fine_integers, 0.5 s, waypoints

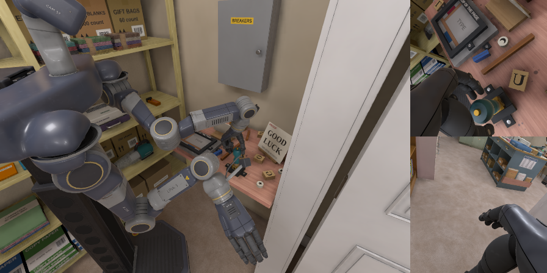R 461 -320 133, 33 -9 -94, 14 -98 14, 96, tips 15 -12 123, 21 106 124, 4 106 125, -13 107 122, -28 104 102. L 550 57 120, 21 -28 -94, 55 -76 35, 50, tips 15 -14 124, 24 -80 126, 6 -79 126, -10 -40 66, -21 -39 60. Base. Camera 304 -566 672, 14 80 -58, 98 -19 -4
46150,-31979,13262,29758,2438,4905,9600,1494,-1204,12306,2111,10566,12423,395,10634,12532,-1255,10670,12162,-2816,10437,10222,55029,5744,11984,26639,8694,1604,5030,1539,-1394,12425,2411,-7954,12586,586,-7892,12552,-970,-3977,6593,-2110,-3873,5994,0,0,0

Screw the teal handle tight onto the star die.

46159,-31959,13273,29742,2439,4906,9600,1492,-1200,12307,2112,10562,12425,393,10631,12533,-1256,10666,12164,-2816,10434,10224,55003,5608,11993,22958,16824,3037,5014,1544,-1398,12427,2411,-8027,12584,583,-7875,12549,-975,-3979,6585,-2089,-3864,6000,-11,-5,0
